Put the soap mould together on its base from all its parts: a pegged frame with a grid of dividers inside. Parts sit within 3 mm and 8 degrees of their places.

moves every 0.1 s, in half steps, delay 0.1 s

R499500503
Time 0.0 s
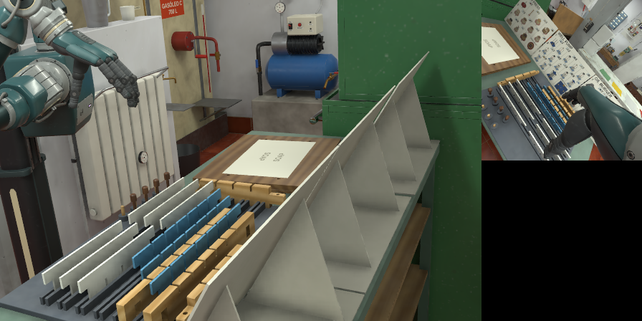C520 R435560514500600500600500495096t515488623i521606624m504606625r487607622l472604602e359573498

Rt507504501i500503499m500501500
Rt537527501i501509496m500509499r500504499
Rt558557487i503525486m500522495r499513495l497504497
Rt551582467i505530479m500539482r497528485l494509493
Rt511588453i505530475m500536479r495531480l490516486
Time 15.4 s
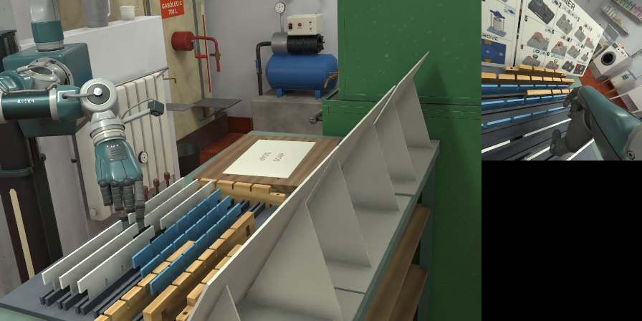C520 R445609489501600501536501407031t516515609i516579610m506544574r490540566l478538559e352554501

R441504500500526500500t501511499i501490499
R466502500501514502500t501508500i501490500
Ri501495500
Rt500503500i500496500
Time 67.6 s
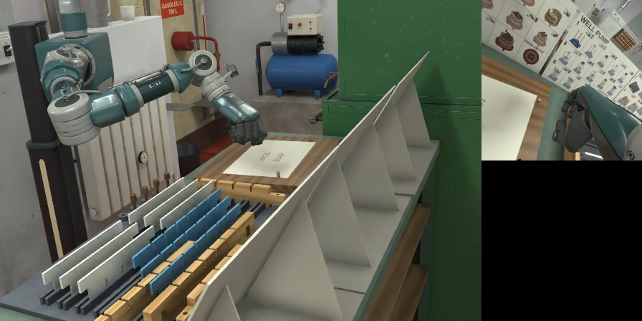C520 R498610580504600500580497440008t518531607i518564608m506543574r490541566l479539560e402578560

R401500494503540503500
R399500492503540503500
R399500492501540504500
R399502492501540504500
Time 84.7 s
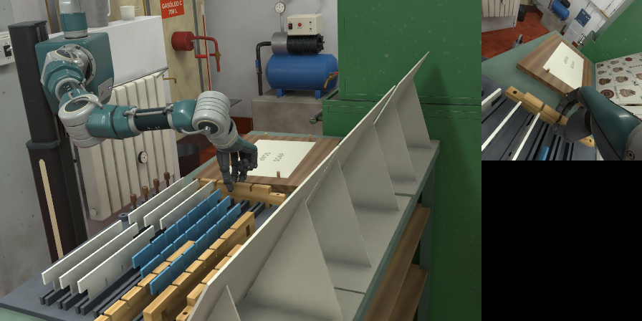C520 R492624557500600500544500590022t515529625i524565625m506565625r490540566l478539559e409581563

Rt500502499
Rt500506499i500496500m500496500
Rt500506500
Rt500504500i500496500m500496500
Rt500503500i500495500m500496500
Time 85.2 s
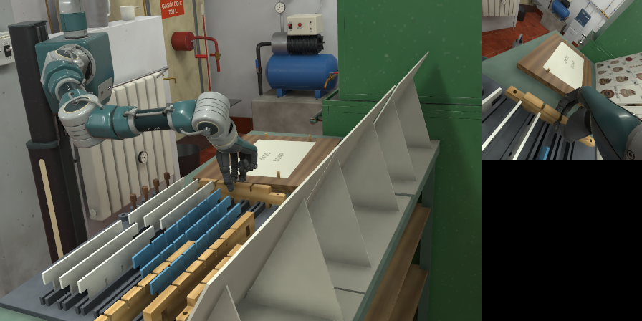C520 R492624557500600500544500590016t515532624i524563625m506564625r490540566l478539559e409581563

Rt500499500i500501500m500495500
Rt500506498i499498499m500498499
Rt502518494i498493497m500494497r500500497l501500498
Rt503528488i498488495m499490494
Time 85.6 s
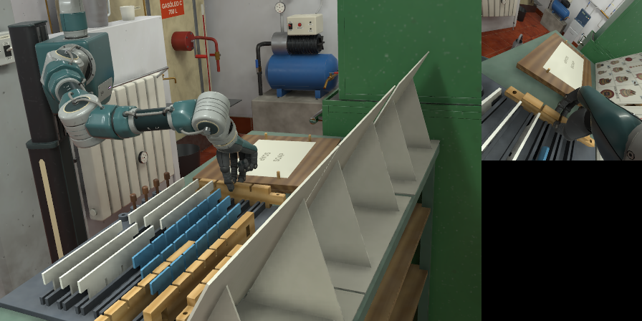C520 R492624557500600500544500590013t515533624i524561625m506560626r490540566l478539559e409581563

Ri498487495m499488494r500500497l501500497
Ri498486495r500500497
Rl500500498
Rr500500497l500500498
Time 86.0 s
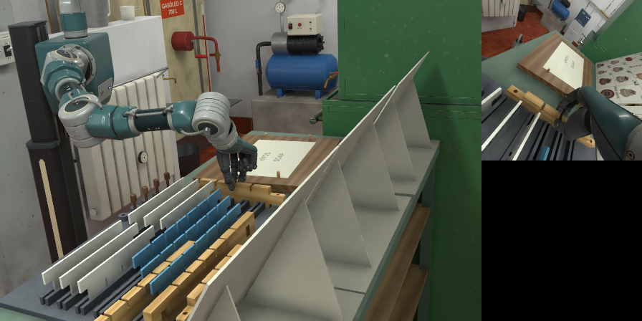C520 R492624557500600500544500590009t515536623i523560625m506560625r490540562l479539556e409581563

Rr500500497l500501498
hold
Rr500501497l500501498
R497496503
hold
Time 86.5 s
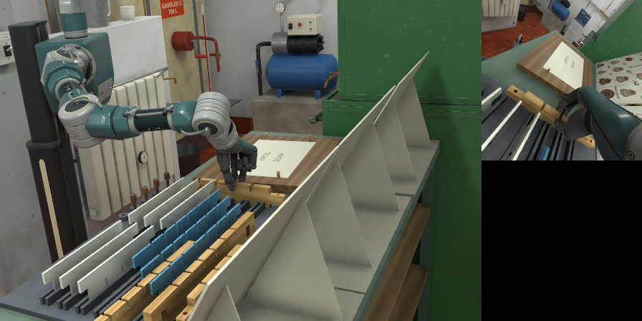C520 R492624557500600500544500590009t515536623i523560625m506560625r490540559l479541553e409581563

Rr500501499l500501498
hold
hold
R496472501t503524490r499501499
R497442503
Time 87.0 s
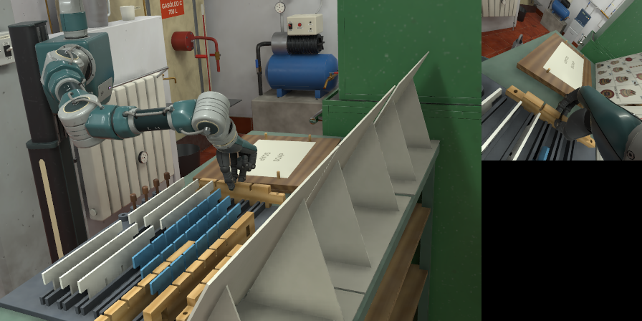C520 R492624557500600500544500590009t515536623i523560625m506560625r490542557l478542551e409581563

R497410503
R499396511
R510402537
R521422567500498500500
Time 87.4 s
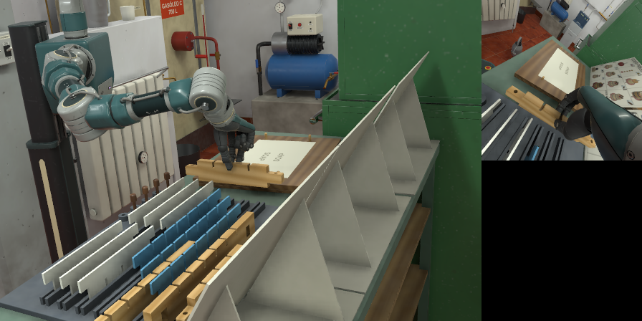C520 R492608557500600500544500590009t515536624i523560625m506560625r490542556l478542551e410576562

R531452591e526490510
R536474602500498500500e527496512
R538490606500496500500
R538496607
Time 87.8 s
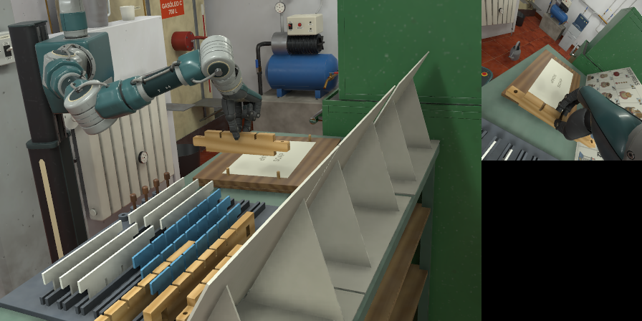C520 R497597573500600500543500590009t515536624i523560625m506560625r490542556l478542551e414573564

R536498608
R536498608500498500500
R536498608
R539498609502496499500e547504535
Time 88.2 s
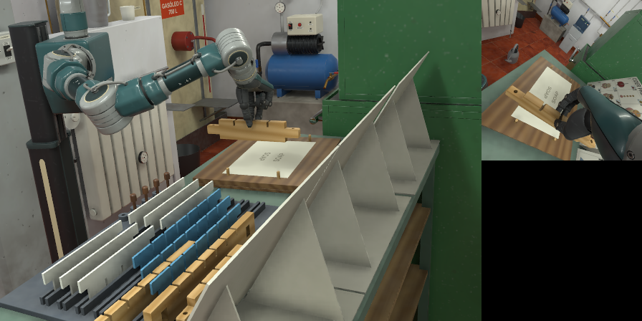C520 R505597595500600500541500591009t515536624i523560625m506560625r490542556l478542551e422575569

R539498609e548500537
R538498607e549500541
R536498608499498498500e551504547
R536498608499496498500e552500553
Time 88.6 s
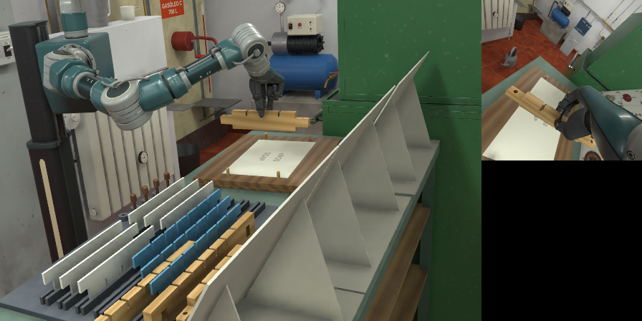C520 R513597617499600501539499592009t515536624i523560625m506560625r490542556l478542551e432576577

R536498608e554498558
R536498608502498499500e550494560
R536506608502498499500
R536514606501496497500
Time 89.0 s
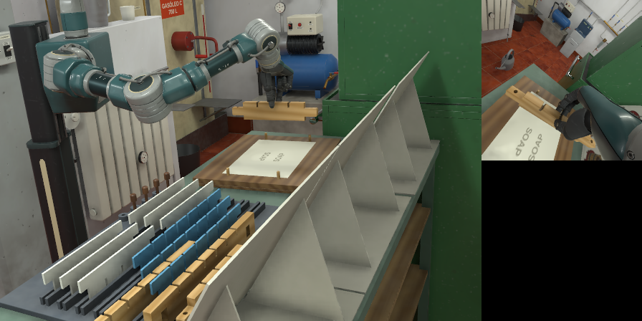C520 R521597639500600501537499593009t515536624i523560625m506560625r490542556l478542551e443575588

R533534597
R528554581
R516564550500500500500
R505560523
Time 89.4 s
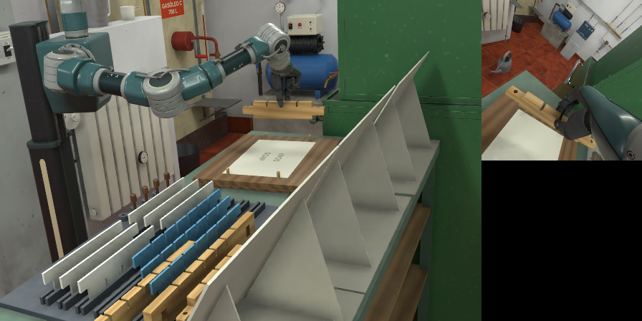C520 R528604658500600502535498593009t515536624i523560625m506560625r490542556l478542551e451577601

R499536504
hold
R497498503
R497498503
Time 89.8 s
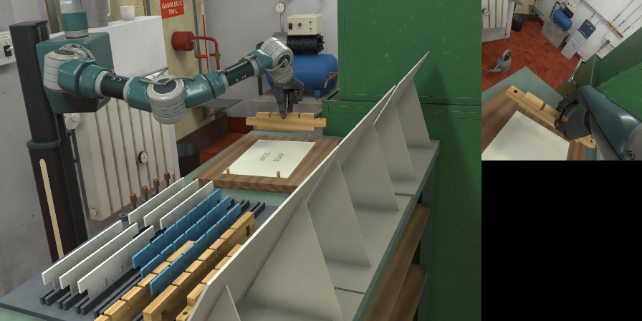C520 R529612661500600502535498594009t515536624i523560625m506560625r490542556l478542551e451581603

hold
hold
hold
R498498501
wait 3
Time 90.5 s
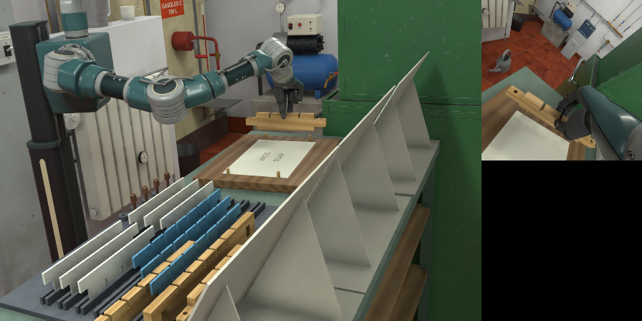C520 R529612661500600502535498594009t515536624i523560625m506560625r490542556l478542551e451581603

R502508499503498501500
R503518497504498501500
R503516497504498501500
hold
hold
